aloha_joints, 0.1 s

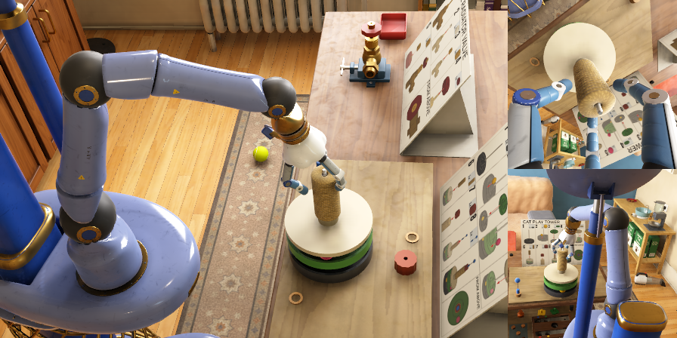R joints -32 12 -7 104 6 49 -18, 464 219 254, 23 16 -96, 74 61 28, 68, tips 0 -42 146, 36 22 146, -37 21 147. Torso joints 529. Base. Camera 796 -711 1311, -32 62 -71, 93 33 -13
[-0.551, 0.202, -0.118, 1.817, 0.110, 0.861, -0.308, 0.48, 0.000, -0.042, 0.146, 0.036, 0.022, 0.146, -0.037, 0.021, 0.147, 0.529, 0.000, 0.000, 0.000]

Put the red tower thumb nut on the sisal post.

[-0.551, 0.193, -0.119, 1.810, 0.107, 0.878, -0.306, 0.48, 0.000, -0.042, 0.146, 0.037, 0.021, 0.147, -0.036, 0.021, 0.147, 0.529, 0.000, 0.000, 0.000]
